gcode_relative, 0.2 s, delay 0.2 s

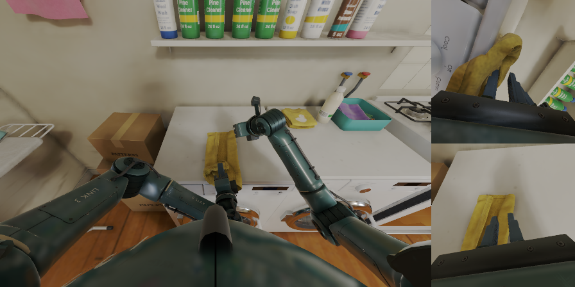R 574 -100 974, 67 25 -70, 34 -94 -1, 19. L 445 -22 883, 99 8 -13, 11 23 97, 20. Base. Head 0 45. Camera 111 0 1359, 71 0 -71, 0 -100 0

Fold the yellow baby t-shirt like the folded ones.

T2 G91 G1 X-11.9 Y-0.2 Z5.1 A0.0 B1.7 C0.0 S20.2
